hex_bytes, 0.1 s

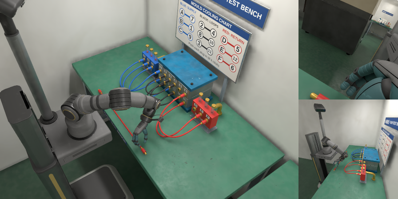R -45 1143 789, 12 91 -40, -84 -13 -53, 26, tips 13 20 104, 20 59 105, 5 59 105. Base. Camera 1190, 0 72 69, 100 0 0

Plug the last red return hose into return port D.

7F6800895800800800ACA800800800800800800800800800800800800
